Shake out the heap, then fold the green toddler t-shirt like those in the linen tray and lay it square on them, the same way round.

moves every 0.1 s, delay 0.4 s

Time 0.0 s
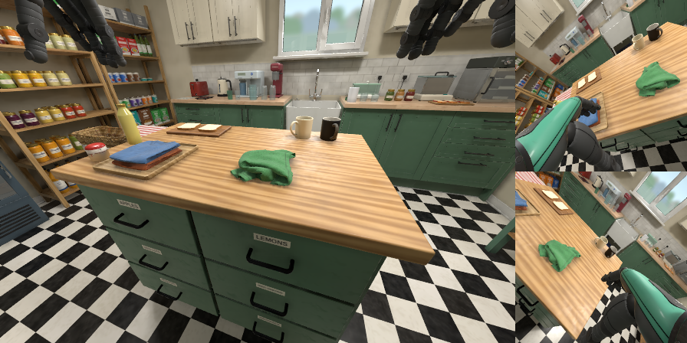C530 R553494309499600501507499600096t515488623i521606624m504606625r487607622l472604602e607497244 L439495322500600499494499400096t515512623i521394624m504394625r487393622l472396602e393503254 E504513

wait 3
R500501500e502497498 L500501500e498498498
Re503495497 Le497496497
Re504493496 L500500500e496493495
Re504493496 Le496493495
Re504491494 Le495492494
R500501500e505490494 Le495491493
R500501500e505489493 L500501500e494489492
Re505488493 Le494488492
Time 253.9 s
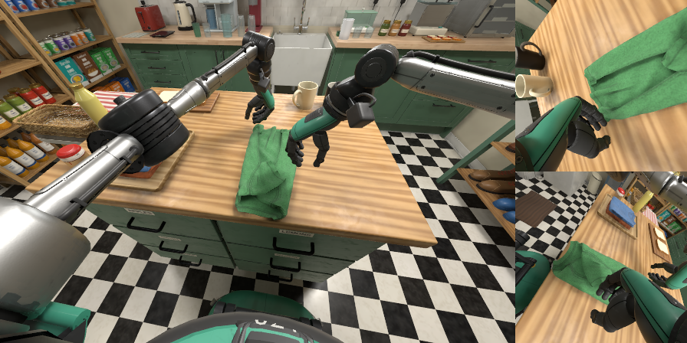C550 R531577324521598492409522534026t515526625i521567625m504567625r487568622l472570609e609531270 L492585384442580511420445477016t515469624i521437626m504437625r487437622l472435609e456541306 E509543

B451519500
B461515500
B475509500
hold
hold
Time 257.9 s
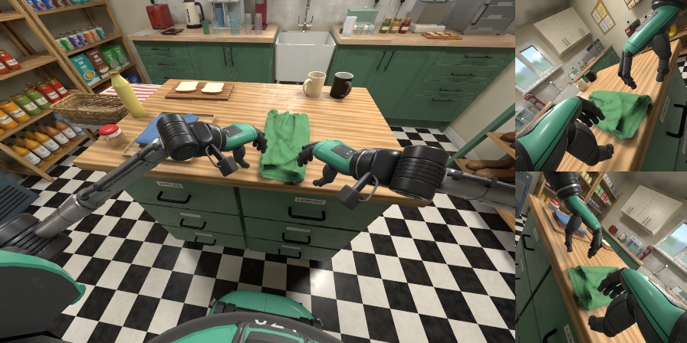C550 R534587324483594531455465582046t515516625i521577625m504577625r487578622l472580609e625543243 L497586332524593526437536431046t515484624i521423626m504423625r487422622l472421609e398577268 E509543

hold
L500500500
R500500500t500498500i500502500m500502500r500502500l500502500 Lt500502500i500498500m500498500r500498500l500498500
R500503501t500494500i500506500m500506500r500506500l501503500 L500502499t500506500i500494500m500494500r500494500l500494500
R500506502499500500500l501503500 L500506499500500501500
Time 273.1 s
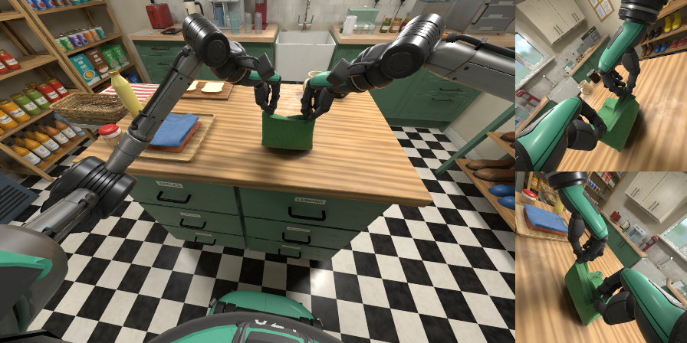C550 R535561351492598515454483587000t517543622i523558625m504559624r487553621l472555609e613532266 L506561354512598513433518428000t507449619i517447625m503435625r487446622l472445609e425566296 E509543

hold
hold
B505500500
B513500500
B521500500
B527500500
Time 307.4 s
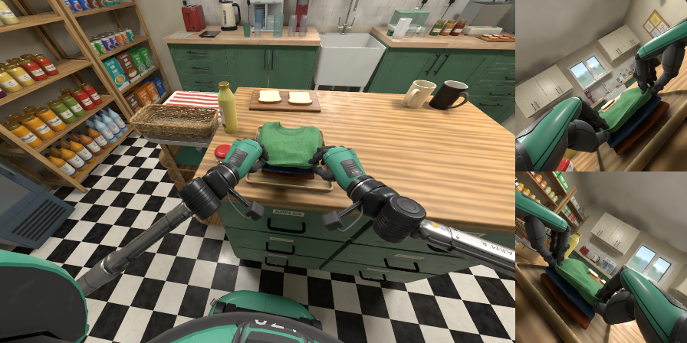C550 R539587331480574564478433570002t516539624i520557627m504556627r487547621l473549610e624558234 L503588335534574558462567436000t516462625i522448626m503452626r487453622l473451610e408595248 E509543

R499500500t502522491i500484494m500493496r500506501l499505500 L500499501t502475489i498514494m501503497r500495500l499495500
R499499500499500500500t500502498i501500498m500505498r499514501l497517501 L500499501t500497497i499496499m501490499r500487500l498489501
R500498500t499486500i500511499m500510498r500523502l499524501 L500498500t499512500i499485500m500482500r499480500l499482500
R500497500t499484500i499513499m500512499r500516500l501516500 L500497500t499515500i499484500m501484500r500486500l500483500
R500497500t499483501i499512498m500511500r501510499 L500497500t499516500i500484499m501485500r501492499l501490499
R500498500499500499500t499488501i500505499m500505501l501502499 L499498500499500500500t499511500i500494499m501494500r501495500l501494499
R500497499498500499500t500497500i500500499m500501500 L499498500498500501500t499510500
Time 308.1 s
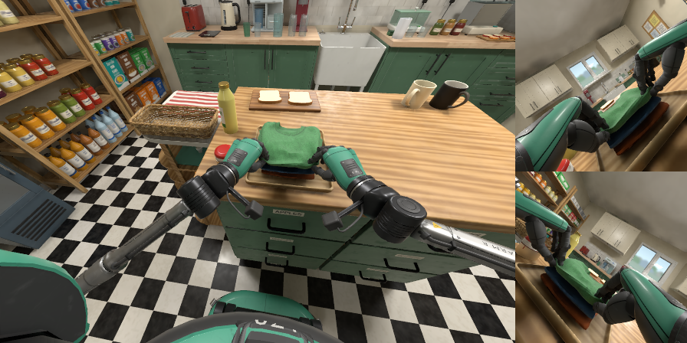C550 R539587330480574564478433571008t516538623i522560627m504561625r487560623l470564611e624557234 L503588335534574557462567436005t516463624i521443626m503443625r487441622l471440610e408594249 E509543

R501497498497500499500t500502500 L498498499498500502500t500508501i500501500r500497500
R501498498 L499498498498500502500t500504501m500501500
R501498497497500499500 L498498497497500502500t500498500
R502498496496500499500 L498498497496500502500t500496500
R502497496494500498500 L497497497495500503500t500496500e495493511
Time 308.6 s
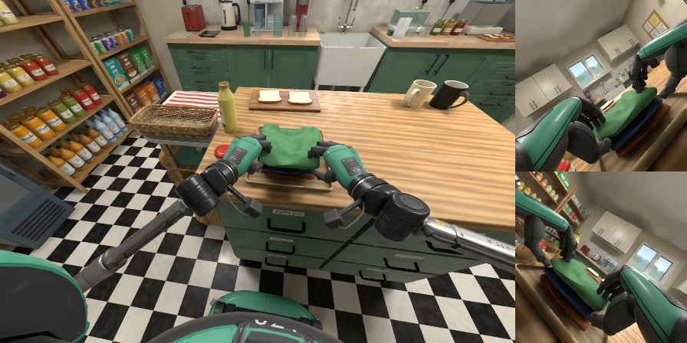C550 R539586330481576562477435573033t515522624i521570625m504570625r488570622l472572610e625556234 L502586335533576556461565435034t515479624i521430625m504430625r488431622l472428609e407593250 E509543

R503497497493500498500 L497497497494500503500
R503496497493500498500 L496495497494500503500
R504494497493500498500 L495494498493500504500
R504491497492500497500 L495491499493500505500
R505489498491500497500 L496489499492500505500
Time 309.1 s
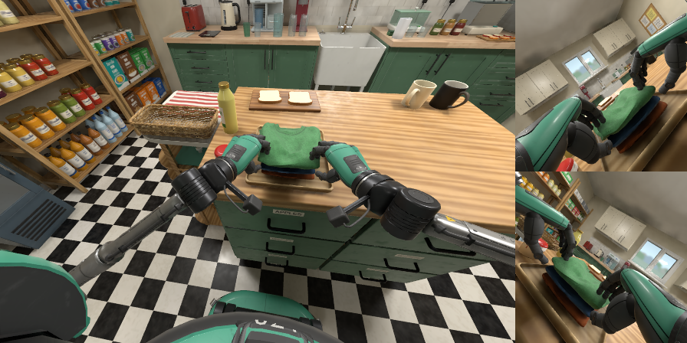C550 R540585328482581557476441577031t515524624i521570625m504570625r488570622l472572610e626553234 L501585333530580551459559431031t515477624i521430625m504431625r488430621l472428609e406591255 E509543

R504488500491500497500 L496487501491500505500
R504486502491500497500 L497485502491501505500
R503484503490500497500 L498484504492501505500
R502484504491500497500 L499484505492500505500
R501489503494499498500 L499489503495500504500
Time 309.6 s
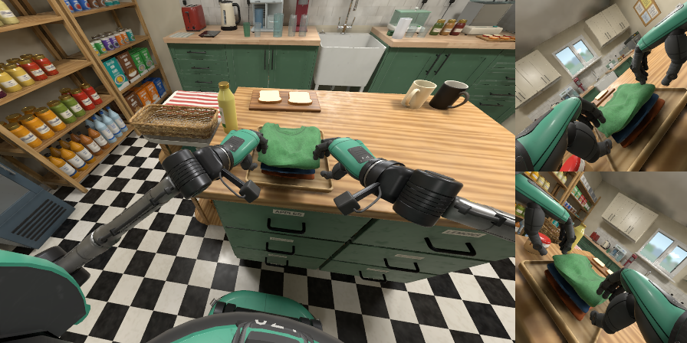C550 R542581327486588545474453584031t515524624i521570625m504570625r488570622l472572610e626548236 L499582332524588540455547424031t515476624i521430625m504431625r488430621l472428609e406588263 E509543

L500495501
hold
hold
R503499503500499500500t500503500i500498500m500498500r500497500l500497500 L498498504500501500500t500498500i500502500m500502500r500502500l500503500
R506498508500498500500t500508500i500493500m500492500r500491500l500492500 L496497508500502500500t500492500i500507500m500508500r500508500l500508500
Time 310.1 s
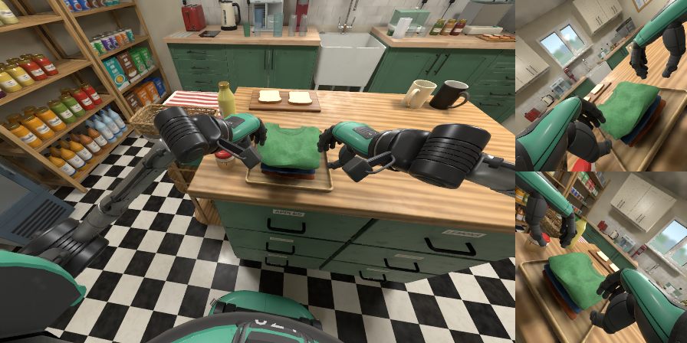C550 R544575327490594532472466590031t515524624i521570625m504570625r488570622l472572610e626545241 L497575333517594529452534419031t515476624i521430625m504431625r488430621l472428609e410584273 E509543

R509496512499497500500t500511500i500489500m500489500r500489500l500489500 L495496513499504500500t500489500i500511500m500511500r500511500l500511500
R509495513499496500500t500508498i500497499m500498499r500496500l500495500 L494496515499505500500t501493498i500503499m500501499r500505500l500504500
R511495515499495499500t499500500i500499500m500499500r500498500l500497499 L494496517499505500500t500501500i500501500m500501500l500501500
R512496517499494499500t500502500i500497500m500498500r500498500l500498500e500494503 L493497519499505501500t500498500i500503500m500502500r500502500l500502500
R512497519499494500500t501510497i500494499m500496499e500494504 L494497521500506501500t500492498i500505499m500504500
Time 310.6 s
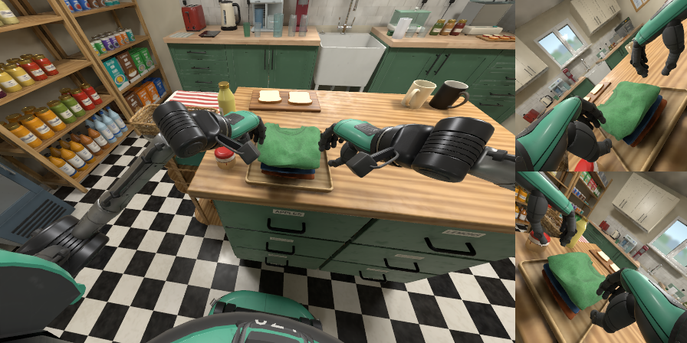C550 R545574330489594532470466589021t515529624i521565625m504565625r488564622l472567610e626545241 L497575335518594529450534420022t515472624i521435625m504435625r488435622l472433609e410583274 E509543

R512498521500494500500t500500501i500500501m500499500 L494498523500507501500t500500501i500501500m500501500r500502500l500502500
R511499522500494500500t500501500i500500501m501500500 L496498524500507500500t500501500i500499500r500501500
R511499523500494500500t501509496i500495498m500497499 L497499524499506500500t501491497i500505499m500503499
R510500523500494500500t500499501i500498500m500499501 L498501523500506500500t500500501i500500501m500502500
R509501523500494500500t500504499i500496499m500499500 L498502523500505500500t500496499i500501500m500501500
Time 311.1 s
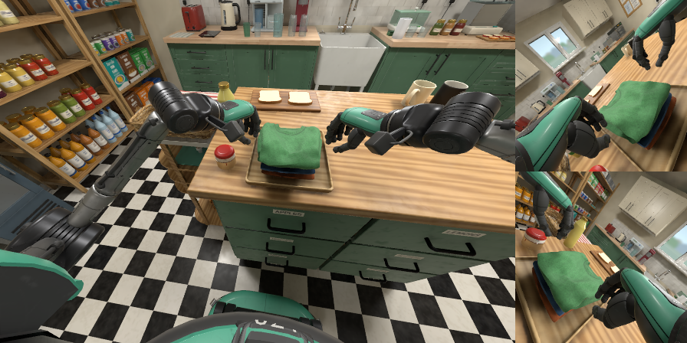C550 R551573338487595529461469587005t516539623i521558624m504559624r488559622l472561610e626543242 L493573345519595525442532425007t515463623i521442624m504441625r488441622l472439609e409580277 E509543

R508503522500495500500t501509497i500494498m500498499 L498502522500505500500t501488496i500506498m500503499
R507503521500495500500t500496501i500502500m500500501 L499502520500505499500t500503501i500500501m500500501
R506503519500496500500i500504501m500500501 L500503518501505499500i500498501
R505503516501496500500m500501501 L500503516501504500500
R504503513501497500500 L500503514500503500500
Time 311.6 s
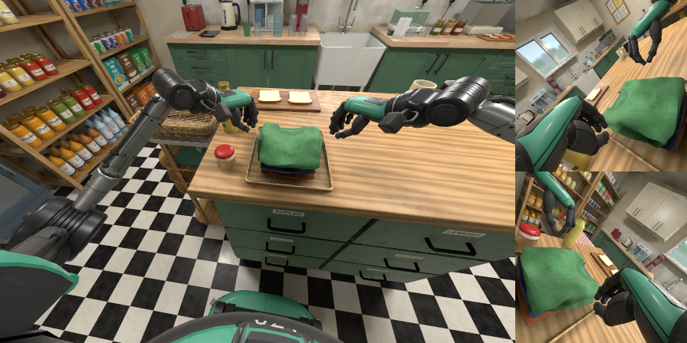C550 R555573350484595526452469582002t515540623i521556625m504558625r488559622l472561610e623544249 L492573357521595522434531431005t515461623i521442625m504442625r488441622l472439609e411577282 E509543

R503503511500497500500 L501502511500502500500
R501501507 L501502506
hold
hold
hold
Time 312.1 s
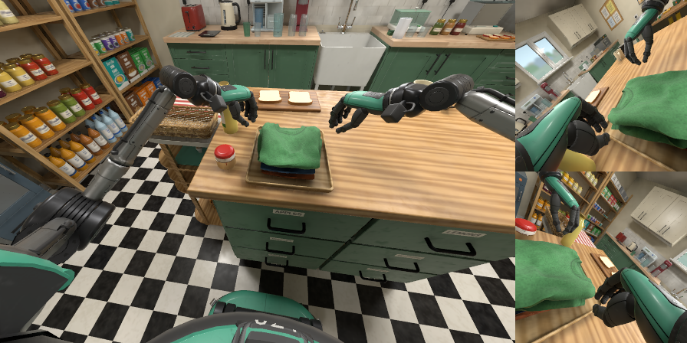C550 R558575358482595526446469578007t515536624i521558625m504558625r488559622l472561610e620546254 L492575365524595520429531437008t515465624i521442625m504442626r488441622l472439609e414575285 E509543

R501503498499497498500 L499503499499504502500
R502507497496493496500 L498507498497508505500
R502511496494489495500 L498511498496511507500
R502513496493487494500 L499513498495512508500
R500516496493487494500 L500515498495512508500
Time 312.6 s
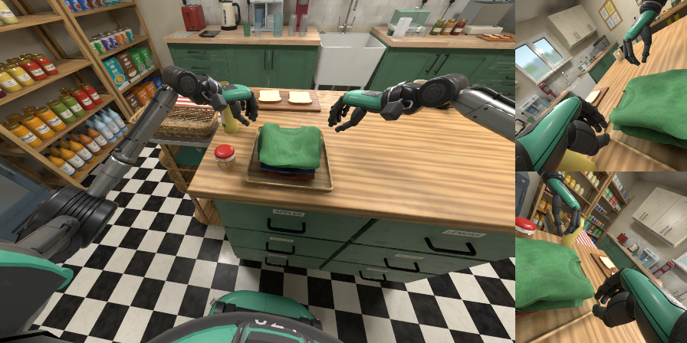C550 R558575359482595525445469578008t515536624i521558625m504558625r488559622l472561610e619546255 L492575366524595520429531437008t515465624i521442625m504442626r488441622l472439609e414575286 E509543

R500517497494489495500 L501515499496511507500
R499518498496492496500 L501515499497508505500
R499517499497495497500 L501514499498505504500
R499514499498497498500e497500504 L501511499499503503500
R499510499499498498500 L501509500499503502500
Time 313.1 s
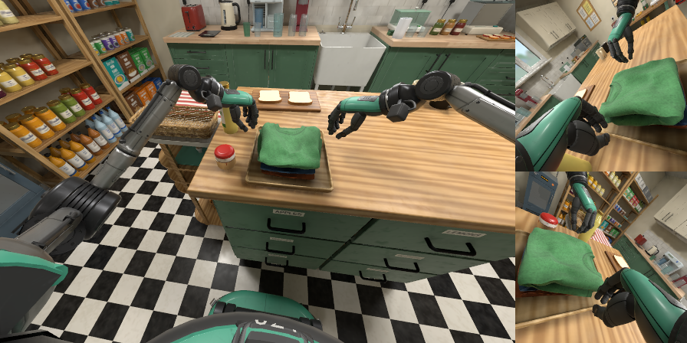C550 R559583357488599511427484566008t515536624i521558625m504558625r488559622l472561610e616547260 L491583365514599508414516452008t515465624i521442625m504442626r488441622l472439609e417572290 E509543

R499505499
L500502500
hold
R500500500
hold
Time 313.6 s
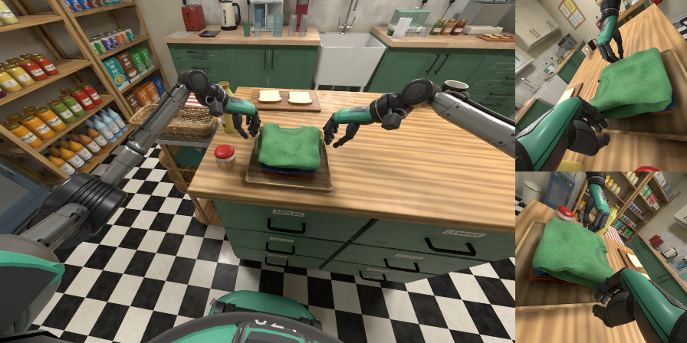C550 R559589356492599507423489562008t515536624i521558625m504558625r488559622l472561610e614548262 L491589364509599504410510458008t515465624i521442625m504442626r488441622l472439609e419572291 E509543

R499500500 L501499500
R498499500 L502499500
R496499500 L503499499
R496498500500499500500 L504500499
R495498501 L505500499
R495498501 L505500500
R494499501 L505500499
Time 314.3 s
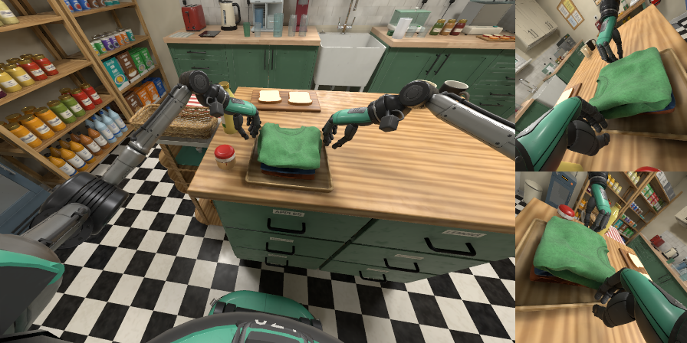C550 R558589356492599507423489563008t515536624i521558625m504558625r488559622l472561610e614548263 L492589365509599504410510458008t515465624i521442625m504442626r488441622l472439609e419572291 E509543

R494499500 L505500499
R494498500 L506499499
R494498500 L506499499
R493498501 L506499499
R494499501499500500500 L505500499
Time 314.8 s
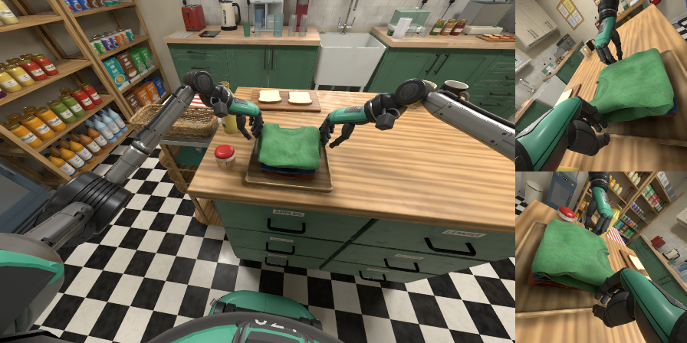C550 R555589357492599507422489562008t515536624i521558625m504558625r488559622l472561610e613548264 L494589364509599505410510458008t515465624i521442625m504442626r488441622l472439609e421572291 E509543

R494499501 L505500499
R494499500 L505499499
R494498500 L506499499
R495498500 L505499499
R495498501 L505499499
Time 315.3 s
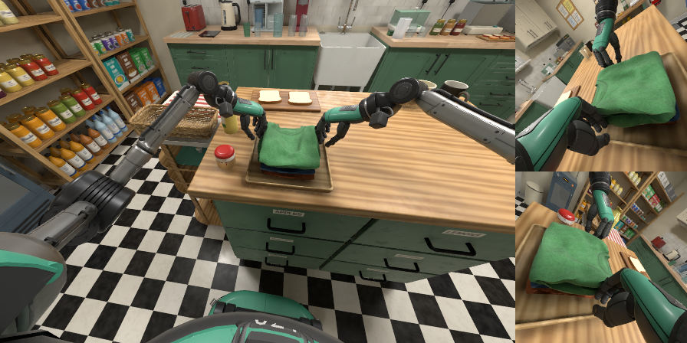C550 R552588357492599506422490562008t515536624i521558625m504558625r488559622l472561610e612548265 L497589364509599504410510458008t515465624i521442625m504442626r488441622l472439609e422572292 E509543

R496499501 L504499499
R497499500
L501500500
hold
R500500500i500502501
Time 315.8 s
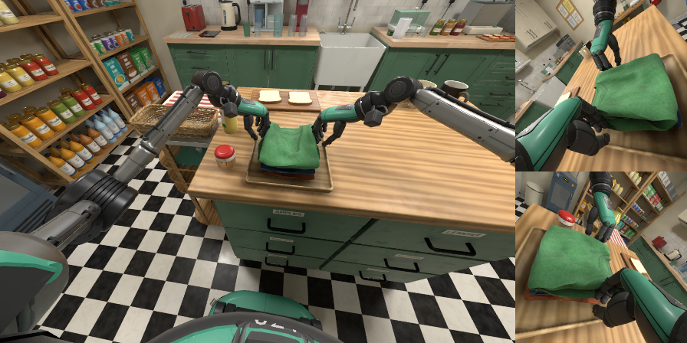C550 R550588357492599506422490562007t515536624i521558625m504558625r488559622l472561610e611548267 L499588364509599505410510458008t515465624i521442625m504442626r488441622l472439609e424572293 E509543

hold
R501500500 L499500500
R503500500 L497500500
R505500499 L494499501
R508500499i500502501 L492499501
R509499499501500500500i500501500 L490499501
R510499498i500499500 L490499500
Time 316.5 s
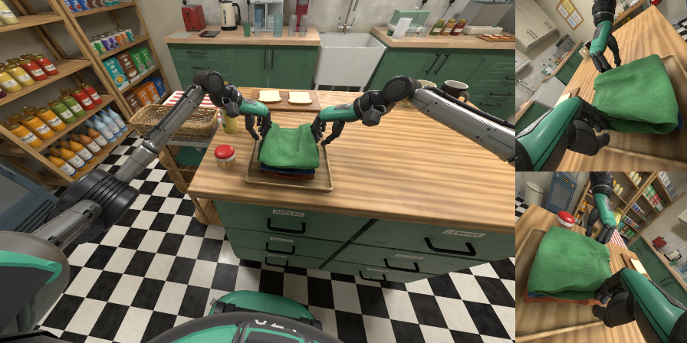C550 R549587357492599506422490562008t515535624i521558625m504558625r488559622l472561610e611548266 L500588364509599505410510458008t515465624i521442625m504442626r488441622l472439609e424572293 E509543

R509498498 L490498500
R510498498 L490498500
R509497498 L491497500
R508495497 L492495499500499500500
R506493497 L493493498
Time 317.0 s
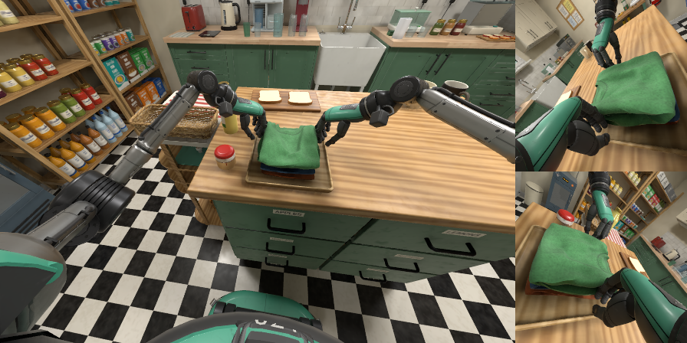C550 R554587357492599507422489562008t515535624i521559626m504558625r488559622l472561610e613548264 L495588364510599505410511458008t515465624i521442625m504442626r488441622l472439609e421572292 E509543

R506491498 L494492498
R505491498 L496491499
R503492499 L497492499
R502494499 L498494499
hold
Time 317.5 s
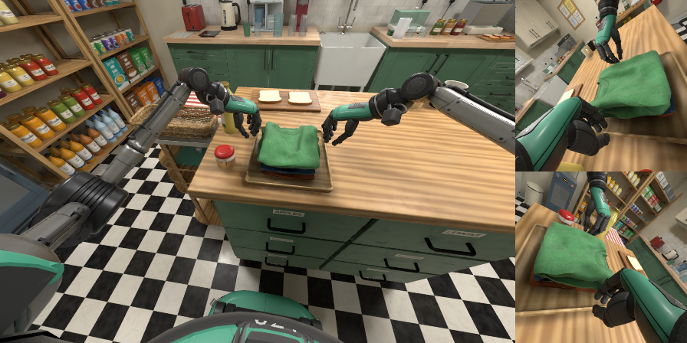C550 R558585356492599507422489562008t515535624i521558626m504558625r488559622l472561610e614547262 L491586364509599505410511457008t515465624i521442625m504442626r488441622l472439609e418571291 E509543

hold
hold
R500496499t500496500i500504499m500504500r500505500l500505500 L500495499t500504500i500496500m500495500r500496500l500496500
R500491498500501501500t500490500i500510499m500510500r500509500l501507500 L500491498t500510500i500490500m500490500r500491500l500491500
R500487497t500485500i500515500m500513500r500511500l499513500 L499487497501499499500t500515500i500485500m500488499r500485500l501488500
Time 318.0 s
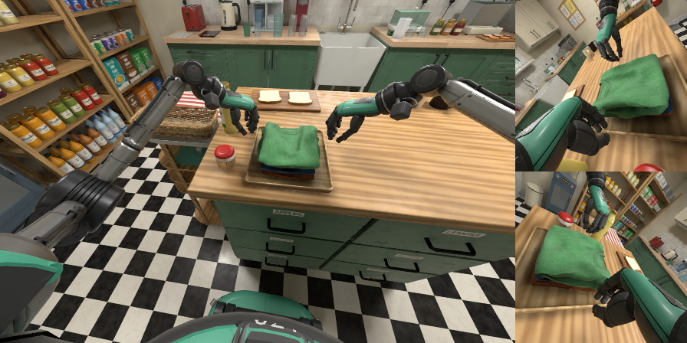C550 R559582355492599507422489562008t515535624i521558626m504558625r488559622l472561610e615547262 L490583363509599505410511457008t515465624i521442625m504442626r488441622l472439609e418571291 E509543

R501485496501502501500t500483500i500517500m500513500r500513500l500516500 L499485496t500517500i500483500m500487500r500483500l501485500
R501484495t500482500i500518500m500515500r500516500l499518500e505491495 L498483495500499499500t500518500i500482500m500485500r500487500l500482500
R501483494501502501500t500482500i500518500m500517500r500520500l500518498 L498482494500498499500t500518500i500482500m500483501r500483500l500485500
R501482493500502501500t500481500i500518500m500519500r500517501l501517496 L498481493500498499500t500518500i500482500m500481500r500483500l500483496
R502481491500503501500t500484500m500518500r500518500l501513495 L498481492501498499500t500516500i500485500m500482500r500482500l500487495
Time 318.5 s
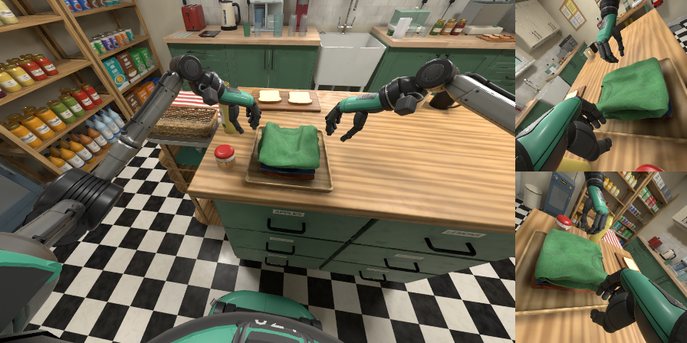C550 R559578354491599508423488563036t515521624i521573625m504571625r488570622l472574610e616545261 L490579362510599506411512456036t515479624i521427625m504429625r488426622l473426609e417570291 E509543

R502481490501503501500i500509500r500511499 L497481491501498499500
R502483489501503501500 L496483490500497499500i500497500
R503484487501504501500 L495483488500496498500
R504483486501505501500 L495483487501495498500
R506483484501505501500l499504498 L493483486501495499500
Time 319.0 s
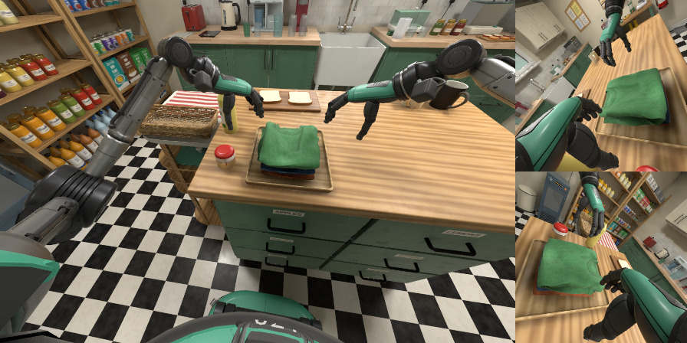C550 R560569350490599509426486566087t515495625i521597625m504597626r488598622l473596606e619542257 L489569359512599507413514453088t515505625i521401626m504403626r487401622l473405607e415568291 E509543

R507484483501505501500 L492483485500495499500
R508485481500505500500 L491485483500495499500
R508485481500505500500 L490485483501494499500
R509486480501505501500 L489486482501495499500
R510488479501505501500 L489487482500495499500
